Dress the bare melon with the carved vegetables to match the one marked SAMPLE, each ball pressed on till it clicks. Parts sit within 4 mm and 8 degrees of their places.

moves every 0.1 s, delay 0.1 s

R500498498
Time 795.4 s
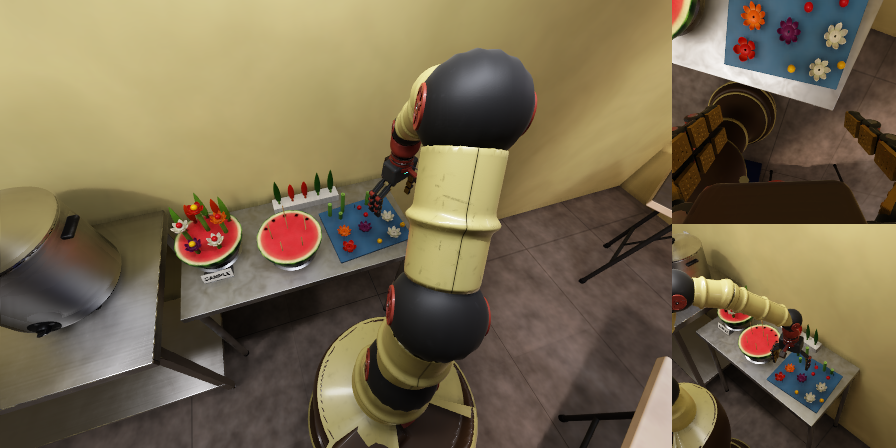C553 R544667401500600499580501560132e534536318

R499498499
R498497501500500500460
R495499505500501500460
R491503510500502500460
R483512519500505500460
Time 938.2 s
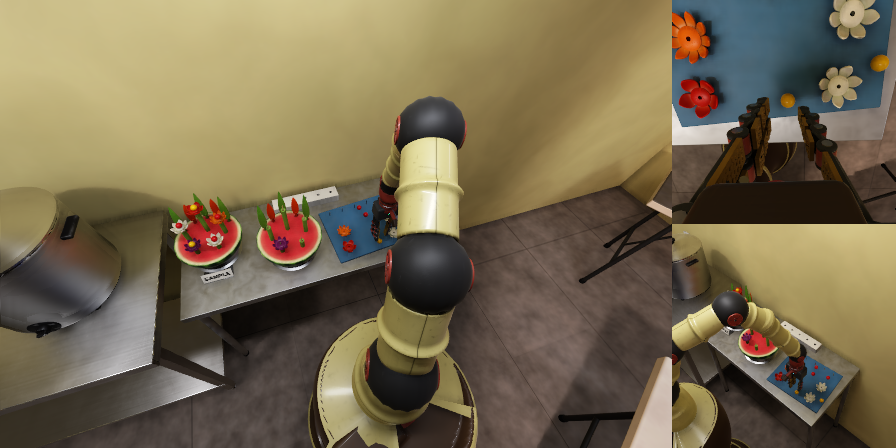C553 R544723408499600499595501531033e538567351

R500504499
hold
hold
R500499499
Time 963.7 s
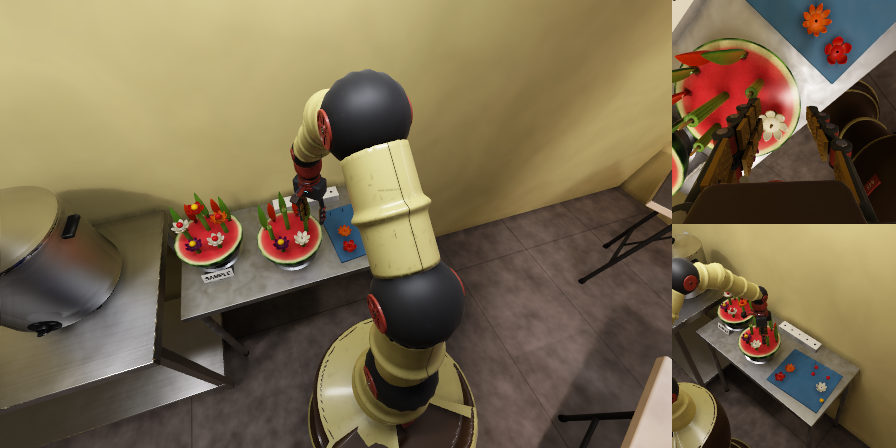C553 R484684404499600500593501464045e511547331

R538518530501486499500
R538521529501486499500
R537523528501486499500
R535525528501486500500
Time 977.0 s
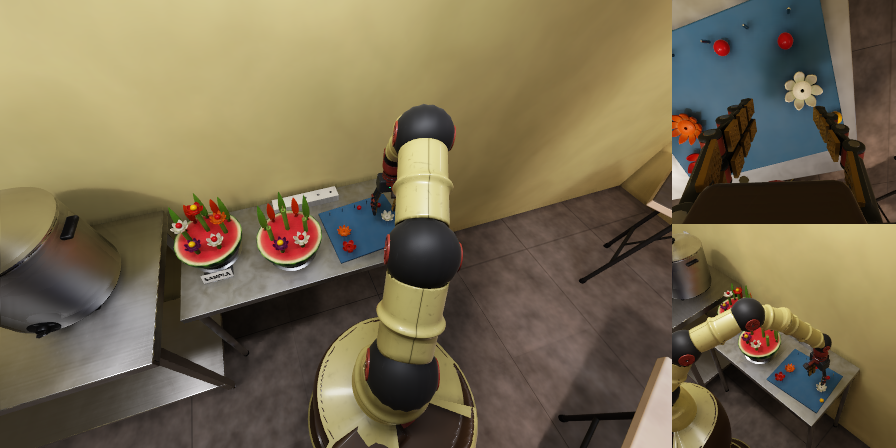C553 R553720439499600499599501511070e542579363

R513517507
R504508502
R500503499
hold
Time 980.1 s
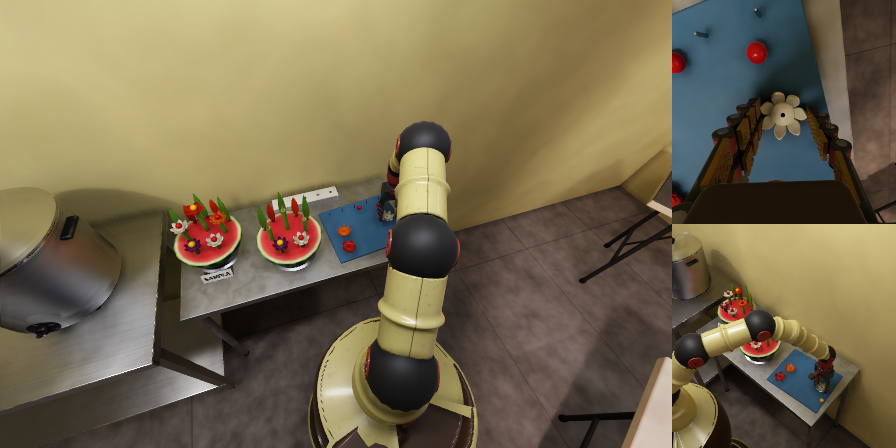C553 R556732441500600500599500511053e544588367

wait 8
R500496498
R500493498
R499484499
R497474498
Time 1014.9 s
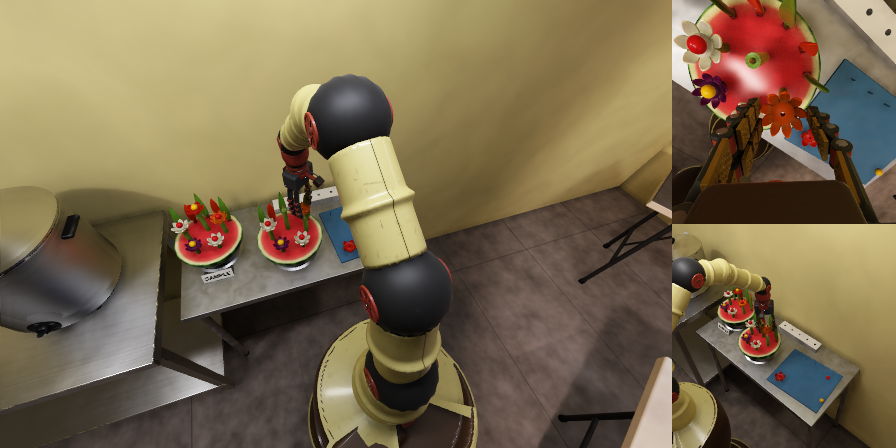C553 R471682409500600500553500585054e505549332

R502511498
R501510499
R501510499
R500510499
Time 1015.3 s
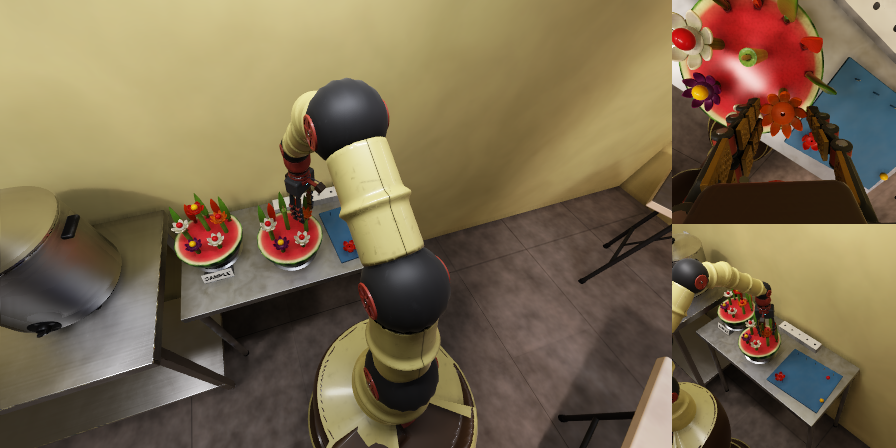C553 R472688408500600500553500585054e504551334

R500509499
R501506499
R501502499
hold
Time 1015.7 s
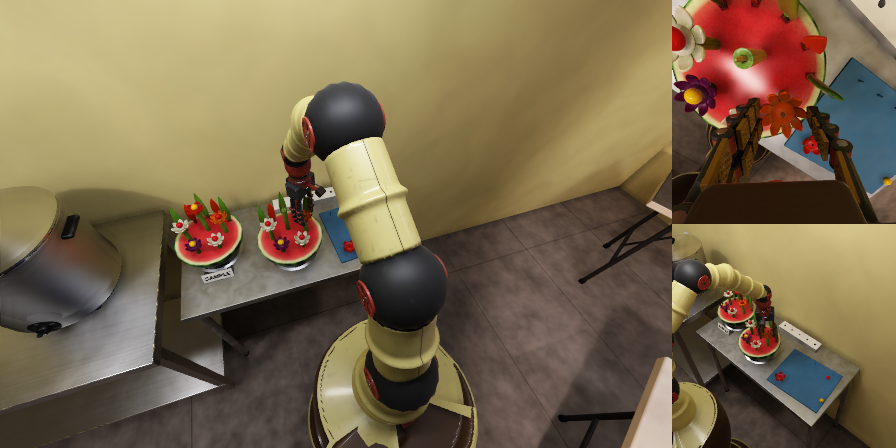C553 R472691408500600500553500585054e503553336

hold
R501499499500500500513
hold
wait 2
R500499499
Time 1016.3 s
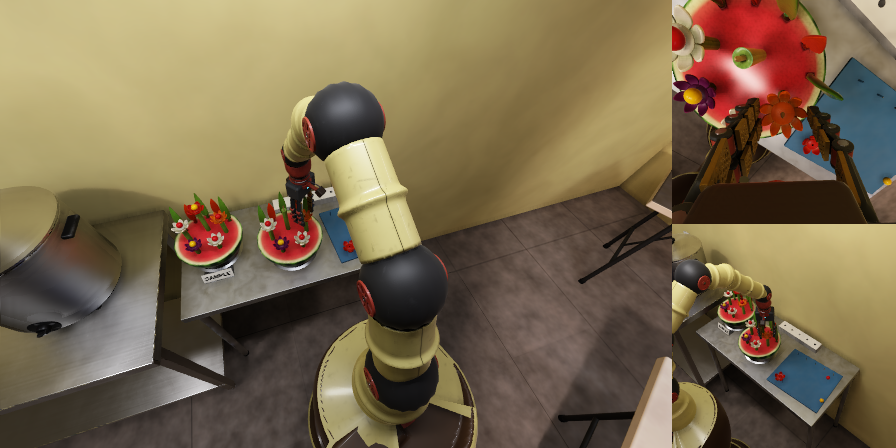C553 R472691408500600500553500585066e503553336

hold
hold
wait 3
R501496499
R501493499
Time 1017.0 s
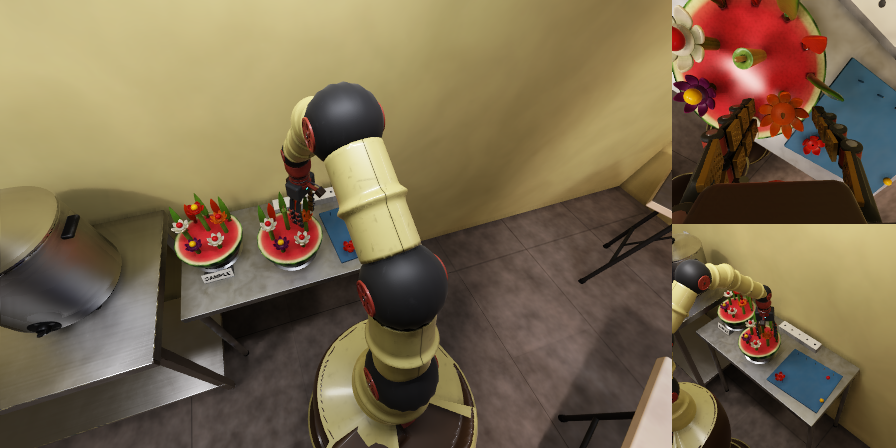C553 R472691408500600500553500585067e503553335

R501486499
R502480500500501500466
R510478505500502500500
R520481511500504500500
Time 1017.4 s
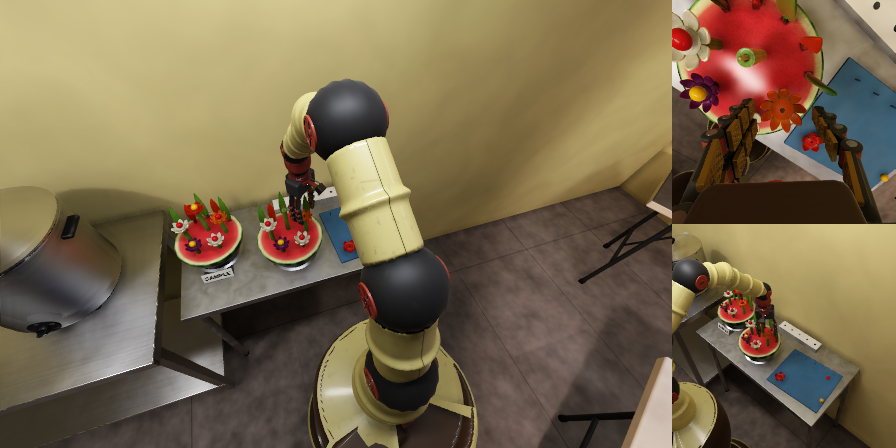C553 R472685409500600500554500584067e505550333

R532492520500507500500
R541503526500510500500
R545512528500511500500
R544515528500511499500
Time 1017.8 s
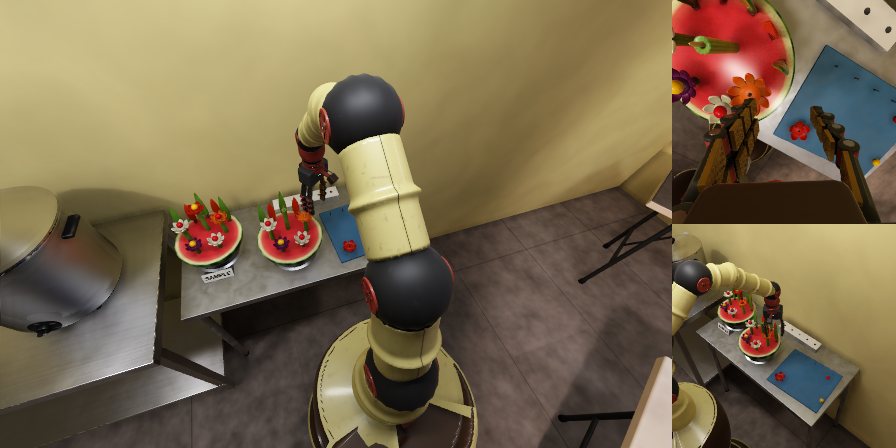C553 R489685420499600500565501576052e512552339

R543518526501512499500
R542520525501512499500
R542522524501511500500
R541523525501511500500
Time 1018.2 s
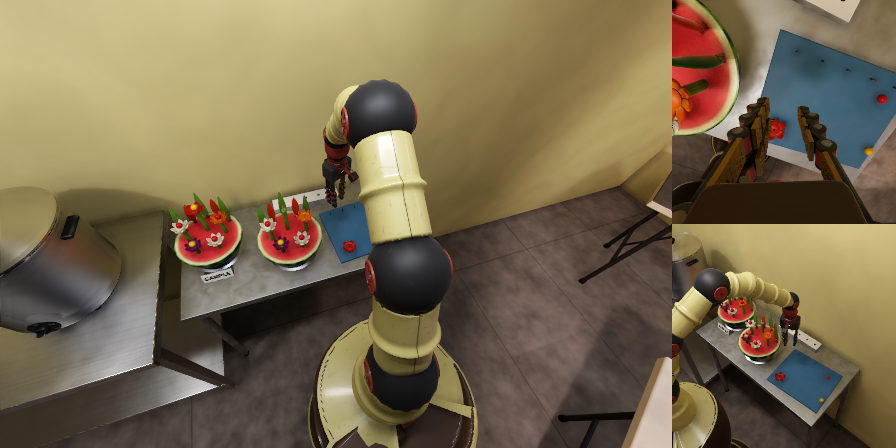C553 R507694431499600499577501564033e519560349

R541524525501511499500
R540524525501511499500
R539525524501512499500
R539526524501512499500
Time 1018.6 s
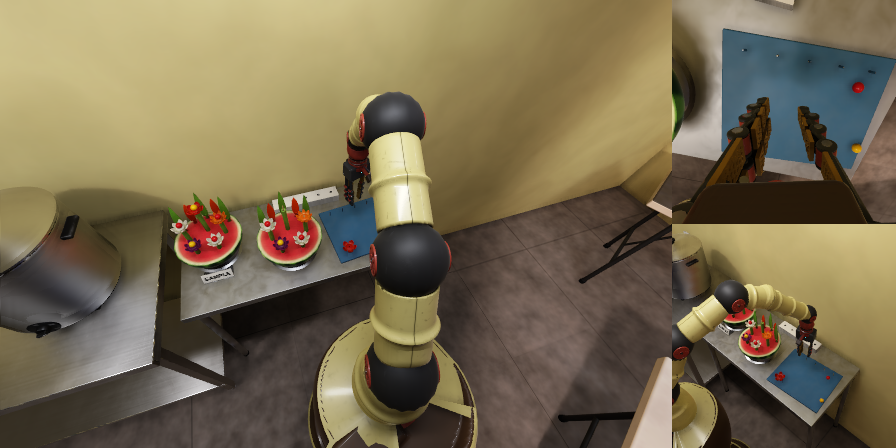C553 R522703441499600499585501552033e527571359

R538527523501511499500
R538528523502511499500
R536528522502510499500
R533528520501509500500
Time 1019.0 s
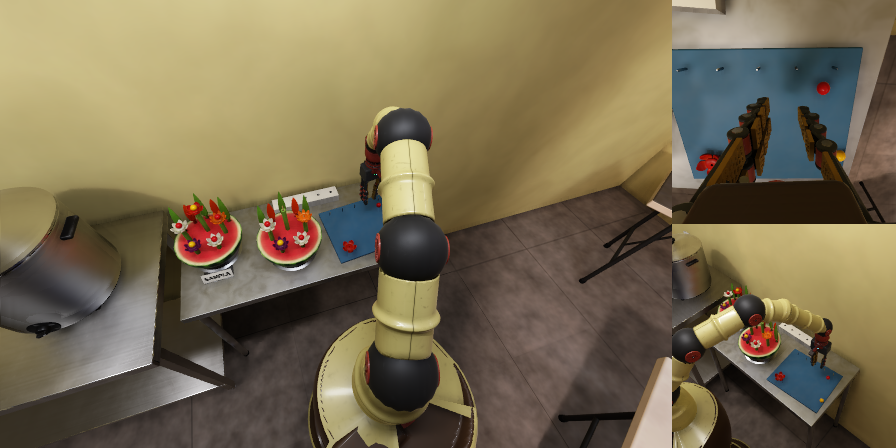C553 R538716451500600499593500537033e535585368

R524522515501506500500
R515514509
R507505504
R502501501
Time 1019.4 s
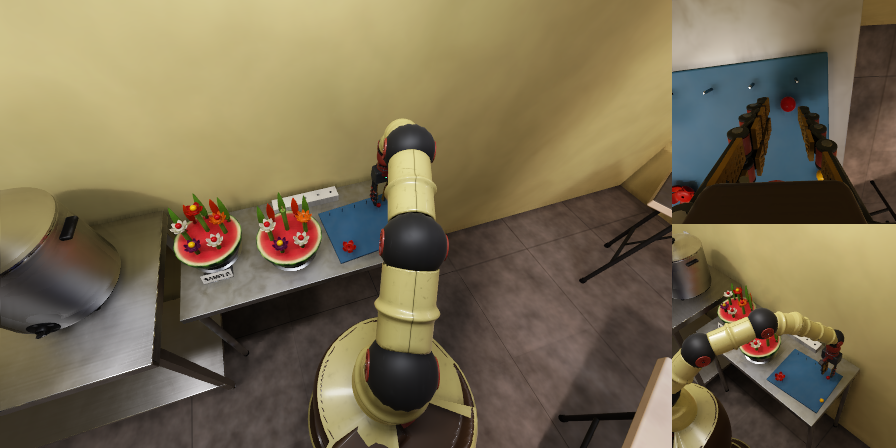C553 R547725457499600499595501530033e539594372

R500500499
hold
R500499499
hold
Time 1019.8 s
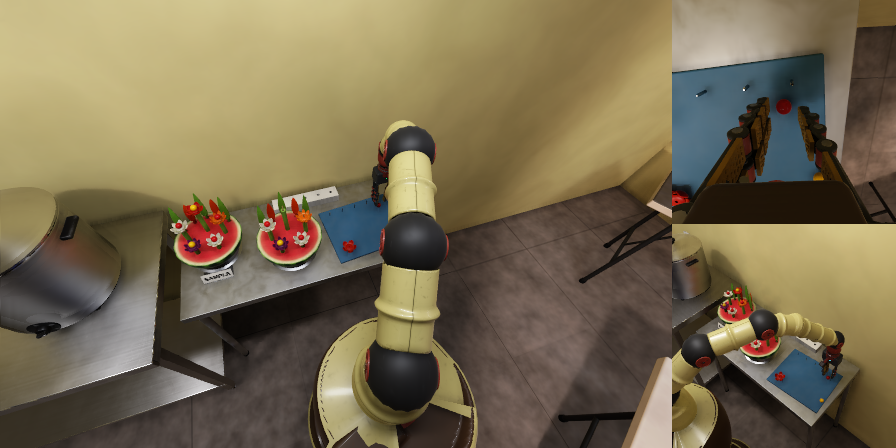C553 R548726457500600500595500530033e539594373

hold
hold
R499497498
hold
R499497498
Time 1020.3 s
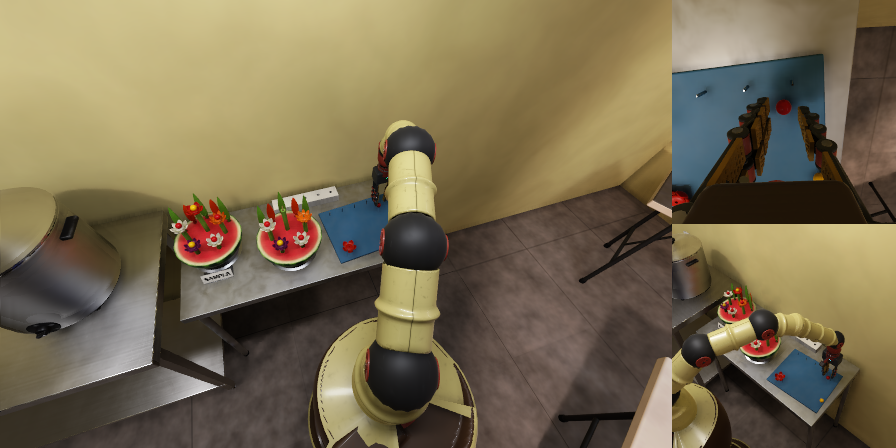C553 R548725457500600500595500530033e539594372

hold
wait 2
R500503498
R500507498
R500511498
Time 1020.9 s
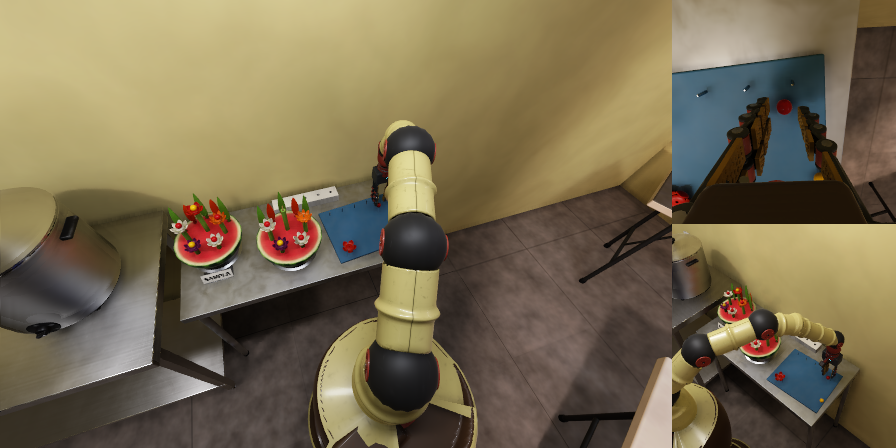C553 R548727457500600500595500530033e539595373

R500510499
R500508498
R500505498
hold
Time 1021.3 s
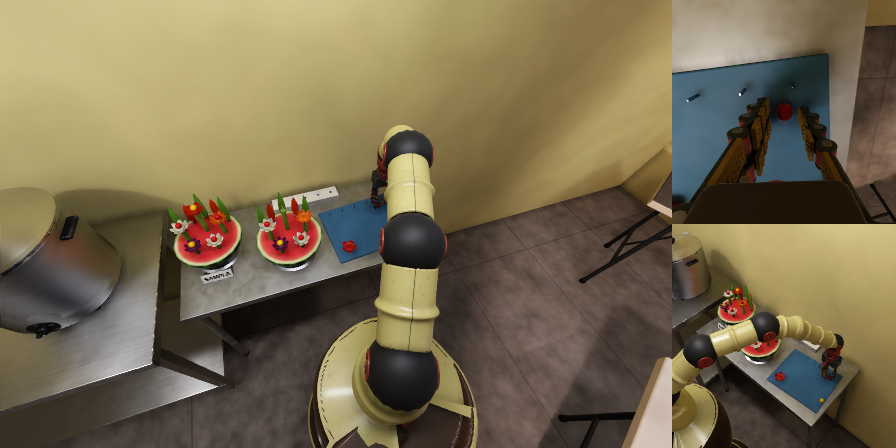C553 R548732457500600500595500530033e539598374

R500499499
R500498499500500500467
hold
hold
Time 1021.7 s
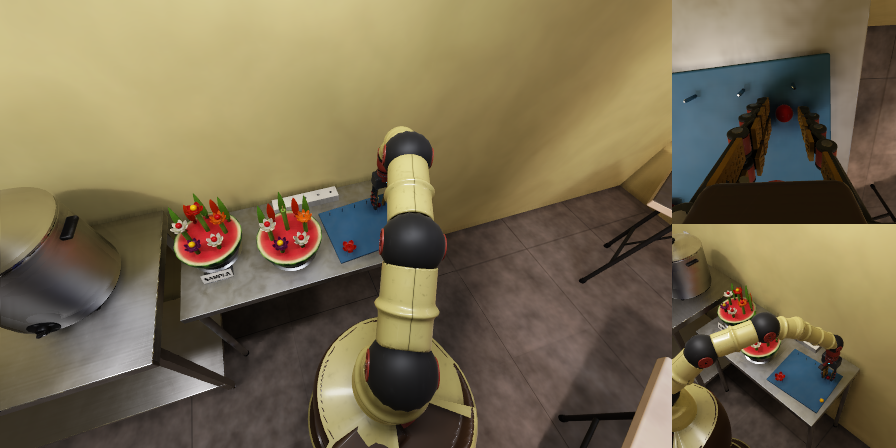C553 R548732457500600500595500530032e539599374

hold
hold
hold
hold
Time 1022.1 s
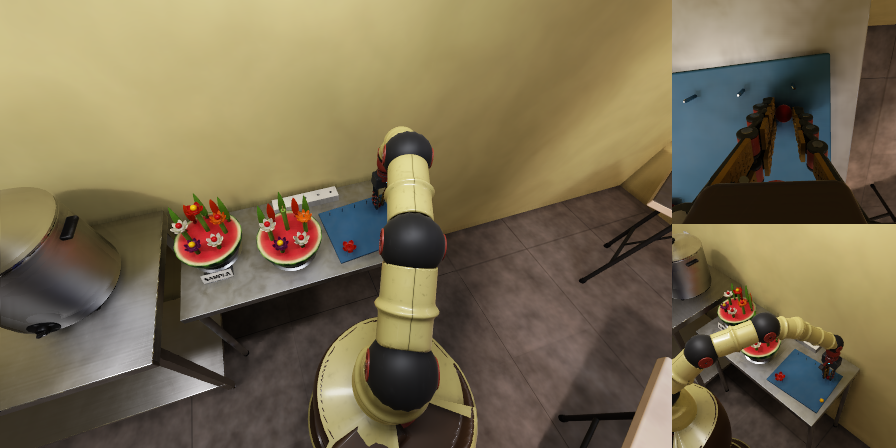C553 R548732457500600500595500530019e539599374

hold
hold
hold
R499496499
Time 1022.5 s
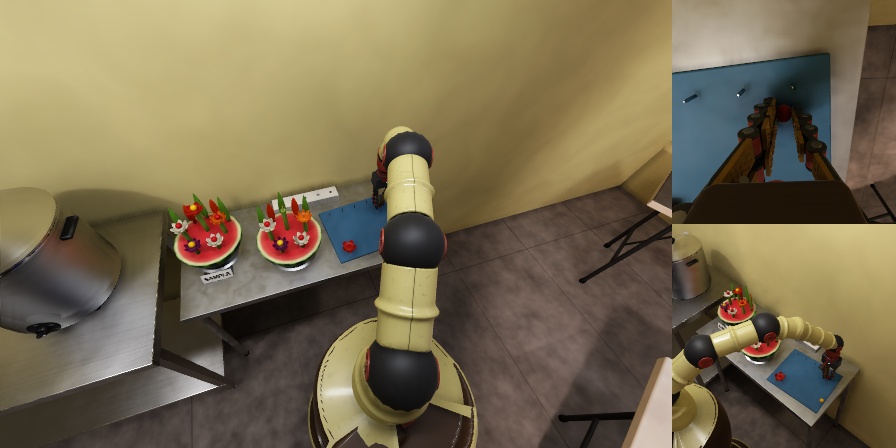C553 R548732457500600500595500530018e539599374

R499493499
R498488498
R496483496
R486475490
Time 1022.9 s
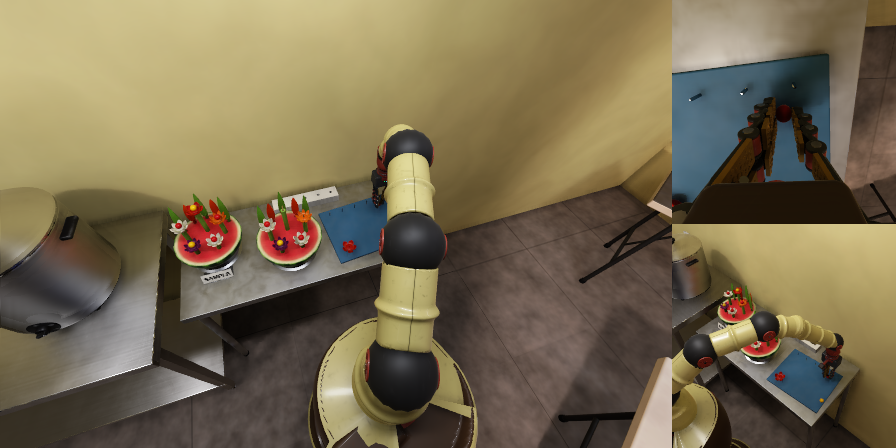C553 R547728457500600500595500530018e539595373

R476467484
R469462479
R466462477500501500500
R465463478
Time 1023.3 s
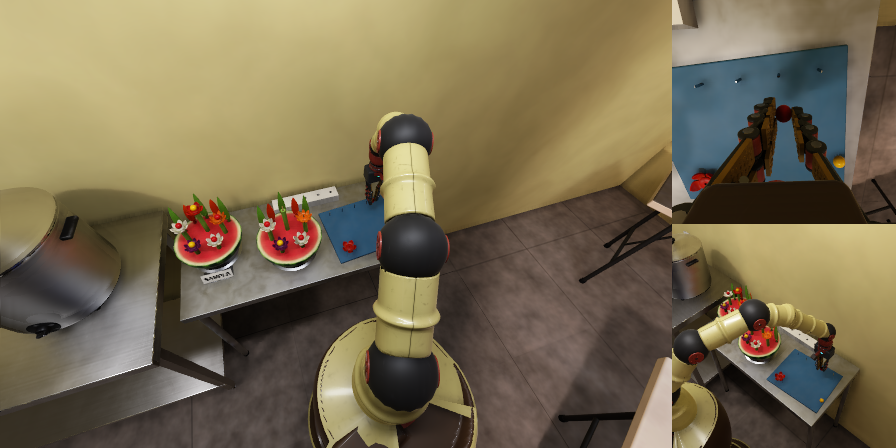C553 R533712448500600502596499529018e532580365

R465464478
R464465477498501501500
R464465476
R463465476499501500500
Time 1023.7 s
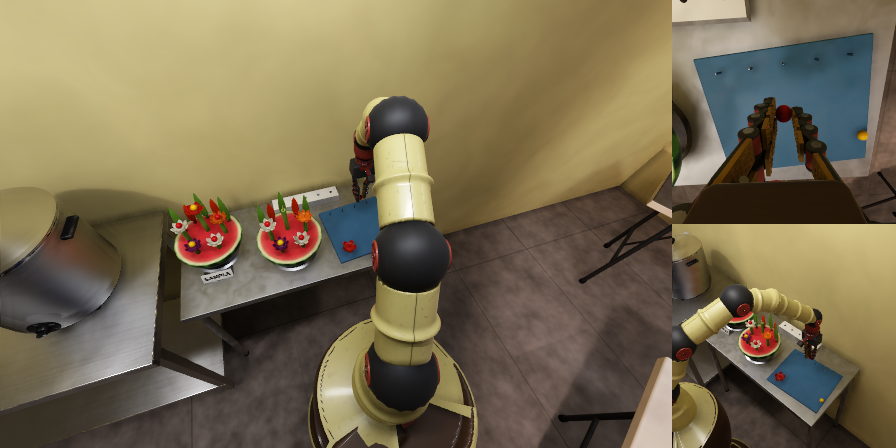C553 R520700440500600501596500528018e525567356

R462465476
R462466476
R462467476499501501500
R461469475
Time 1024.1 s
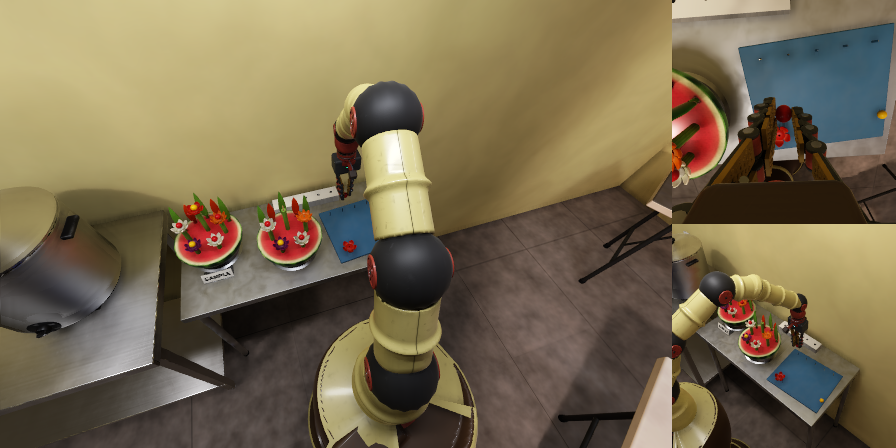C553 R504686431500600501596499527018e518556345

R460470475
R458472474499501500500
R457475473
R457482472
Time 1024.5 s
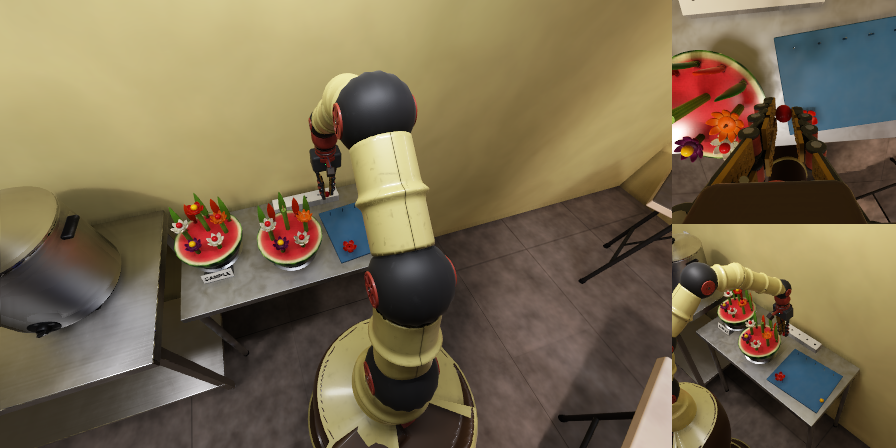C553 R485674419501600501596499526018e512549335

R458489473499501501500
R465504477
R474516483
R486520491
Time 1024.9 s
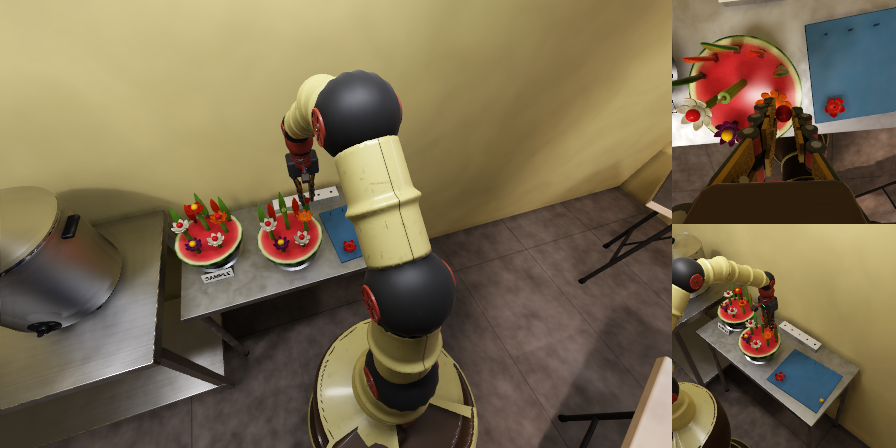C553 R472676412501600500597499525018e506548332

R494517496
R500511498
R501505498
Re496499505
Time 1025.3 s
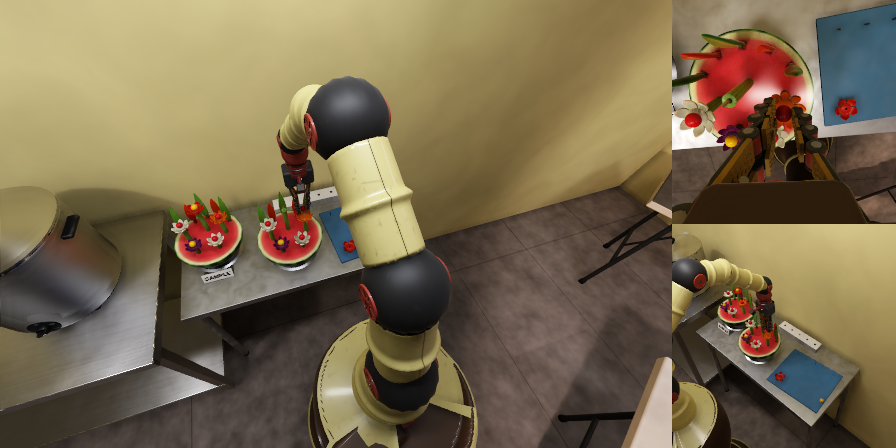C553 R470682410500600500597500525018e504550333

hold
hold
hold
hold
hold
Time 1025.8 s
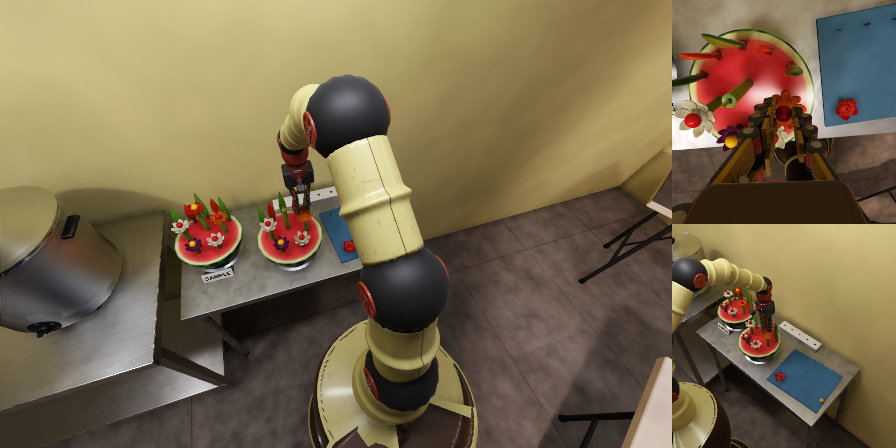C553 R470681410500600500597500525018e504549333

R502498499
R502499500
hold
hold
hold
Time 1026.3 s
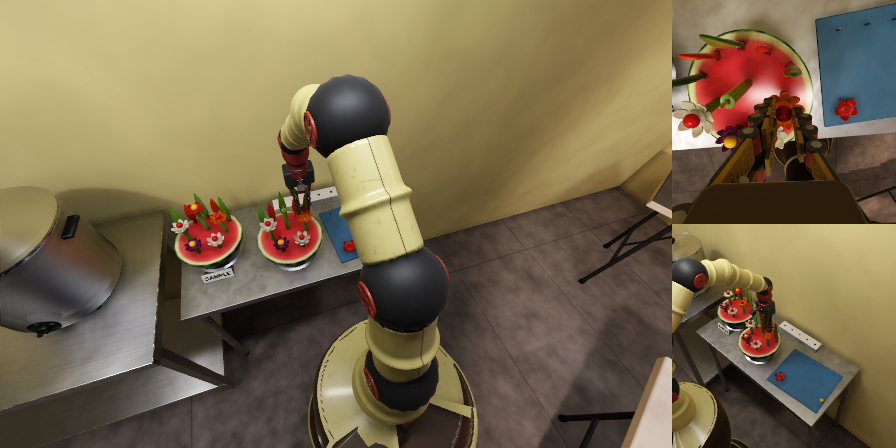C553 R471682411500600500597500525018e504549333

hold
R502501494
R503503491
R502506492
R501506496
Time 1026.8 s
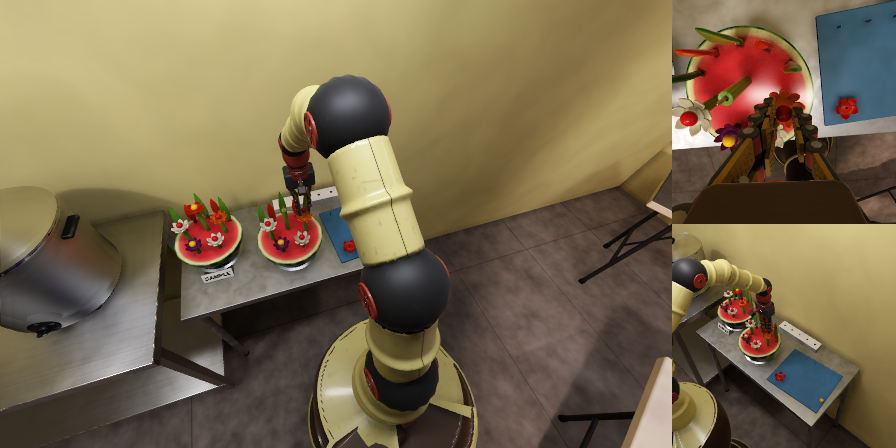C553 R471683408500600500597500525018e504549332

R500508498
R500508499
R501508499
R501507499
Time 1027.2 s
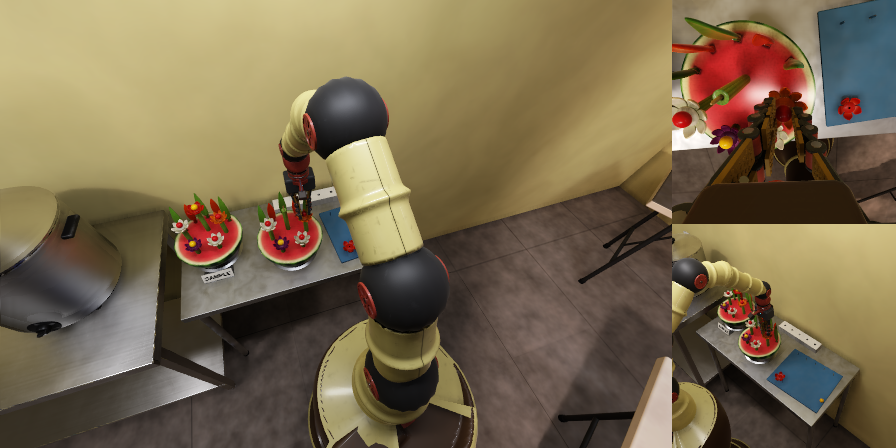C553 R471688408500600500597500525018e504551334

R501507499
R501509499
hold
hold
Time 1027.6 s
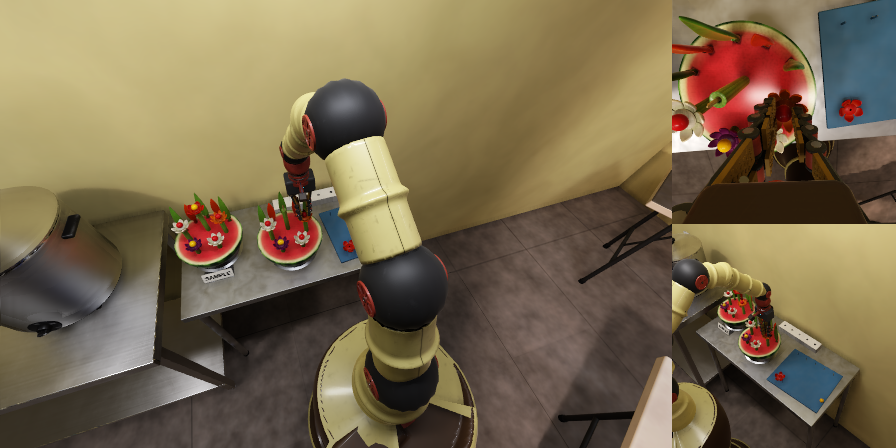C553 R471688409500600500597500525018e503552336

R501505498500500500500
R501502498
R501499498
R501497498
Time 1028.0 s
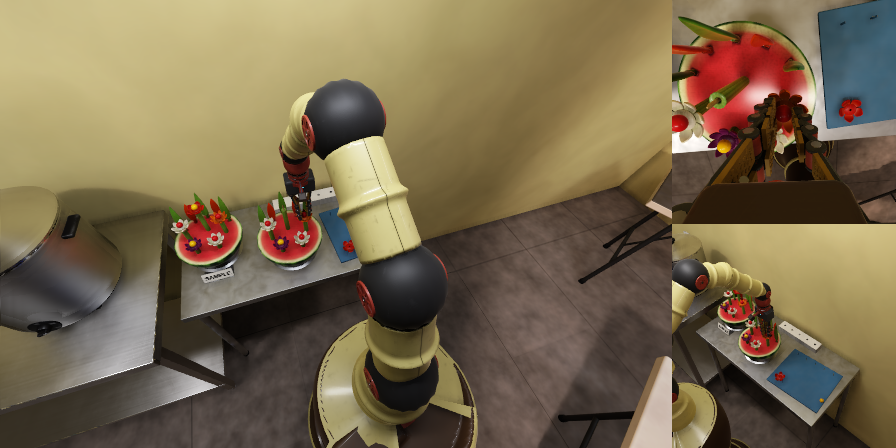C553 R471688409500600500597500525018e503551335

R501496498
hold
hold
R501496498500500500510
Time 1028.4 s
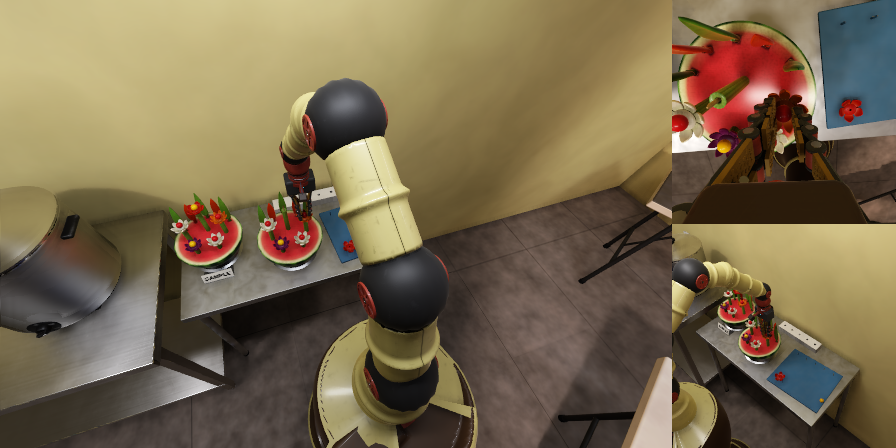C553 R472688408500600500597500525018e504551334

R501496498500500500509
hold
hold
hold
hold
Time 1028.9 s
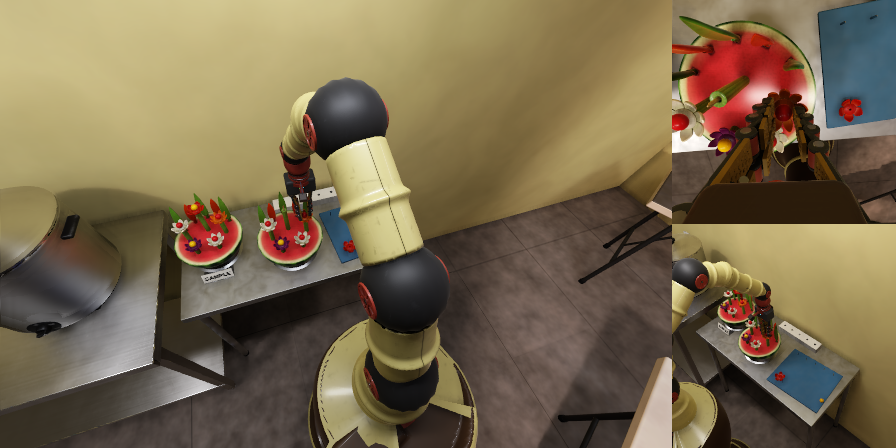C553 R472687408500600500597500525027e504550334

R500499500
hold
hold
hold
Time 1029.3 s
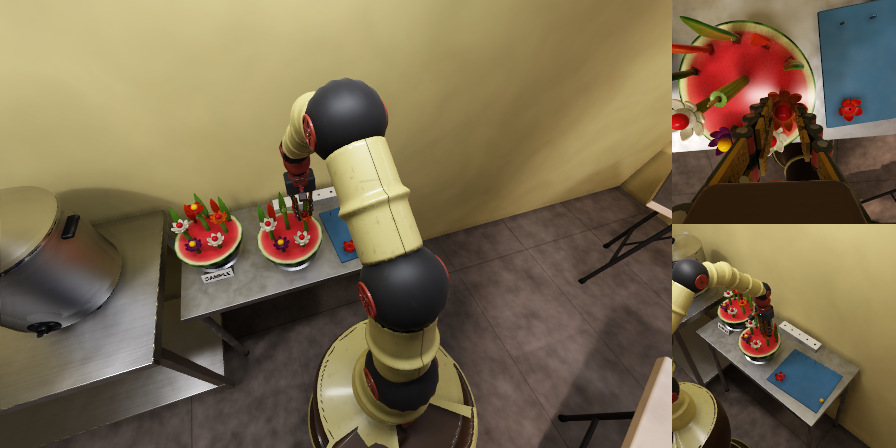C553 R471687408500600500597500525027e504551334

hold
R501497499
R501494499
R502489499
R505485498500500500540
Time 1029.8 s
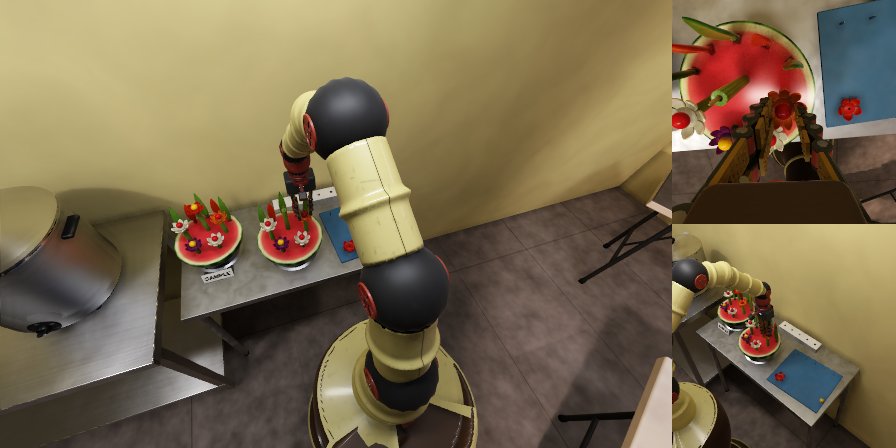C553 R472686408500600500597500525027e504550333

R520483496500503500540
R536486493500505500540
R548495491500507500540
R552505491500508500540
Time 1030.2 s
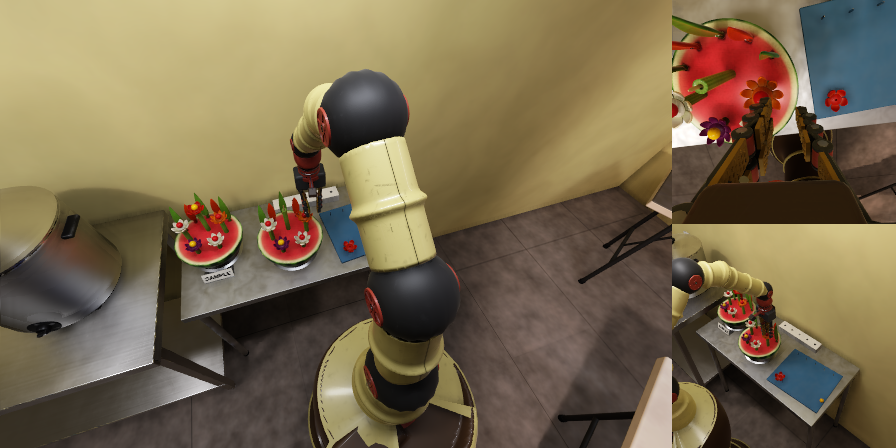C553 R485681406500600501598500519033e511545329

R550517492500508500500
R545526493500508499500
R539536492499508499500
R533541493500508499500
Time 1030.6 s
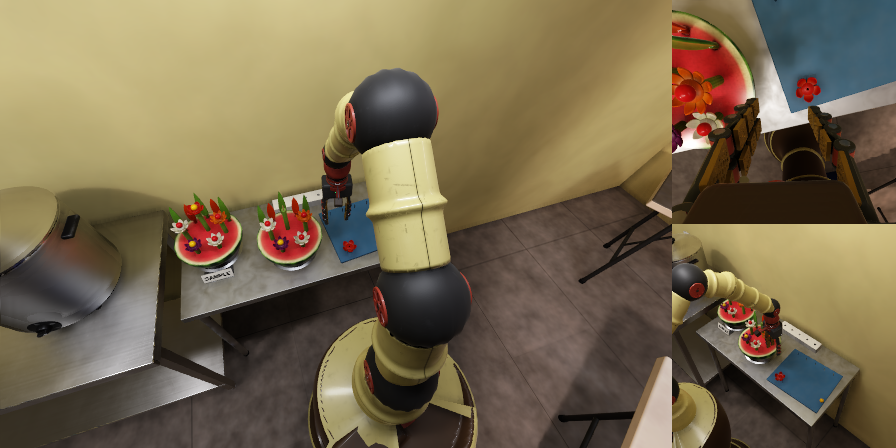C553 R505694403499600500600501505068e518547332

R526547494500508499500
R519549495500507499500
R513550496501507499500
R508548497501507499500
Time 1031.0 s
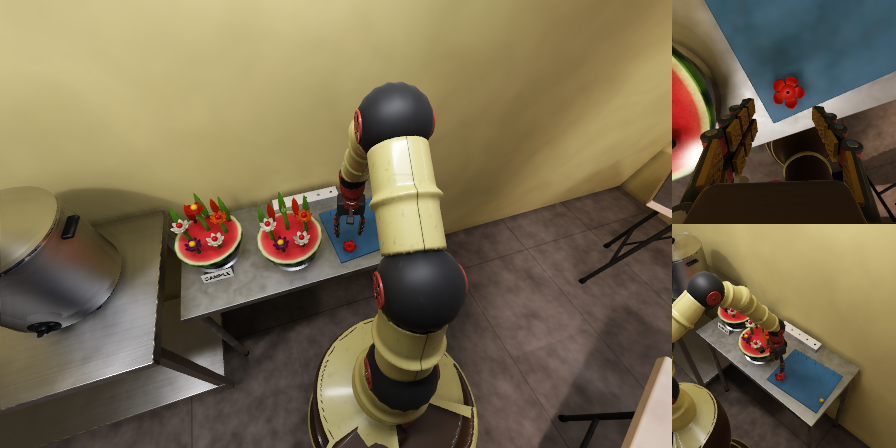C553 R513716401500600499600500494068e521558342

R503537498501505500500
R500524498
R500511498
R500504498
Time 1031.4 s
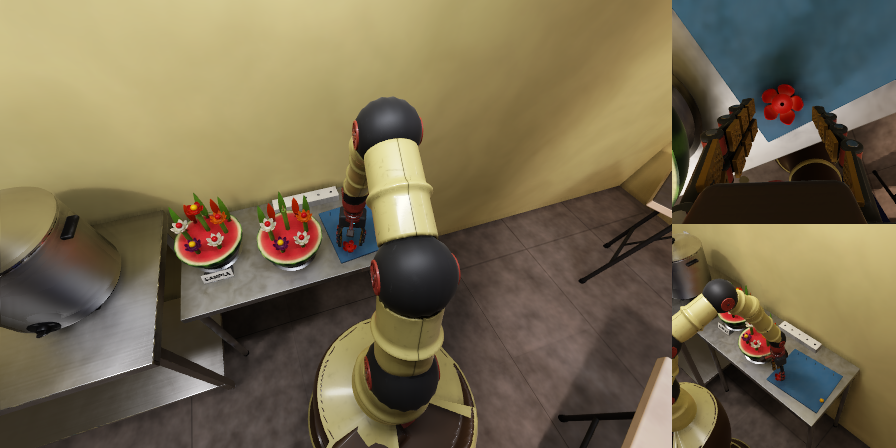C553 R514725401500600500600500491068e521565348

hold
hold
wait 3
R499498499
hold
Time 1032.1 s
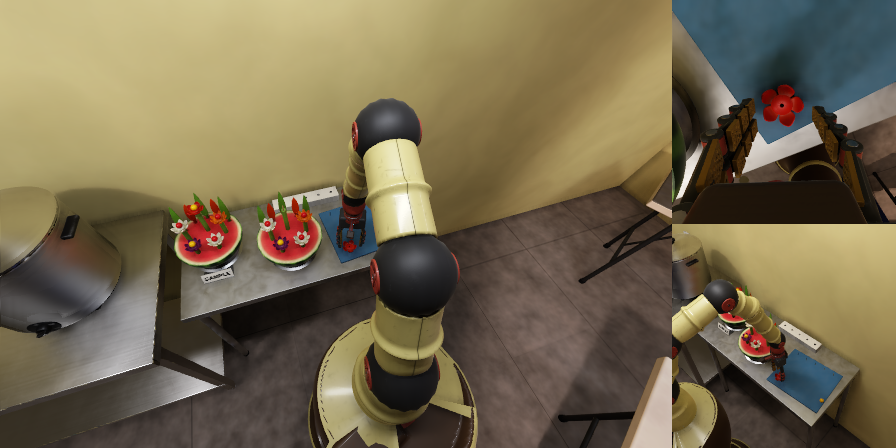C553 R514726401500600500600500491068e520565349

hold
hold
R500503499
R500508500
R500511500
